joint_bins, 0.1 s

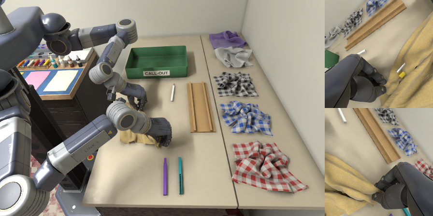R joints 55 78 -82 98 72 -63 11, 532 -179 33, 0 0 -100, 85 53 0, 0, tips 15 41 125, 22 52 126, 5 47 126, -13 47 122, -28 49 110. L joints 9 90 -96 106 54 -100 108, 431 6 20, -1 5 -100, -97 -23 0, 0, tips 15 -39 125, 23 -52 126, 3 -50 125, -12 -47 122, -27 -49 109. Torso joints 560. Base. Camera 602 -637 641, -7 71 -70, 100 4 -7

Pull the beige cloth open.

128 128 128 128 128 128 128 0 128 128 128 128 128 128 128 128 128 128 128 128 128 128 128 128 128 128 128 128 128 128 1 128 128 128 128 128 128 128 128 128 128 128 128 128 128 128 128 128 128 128
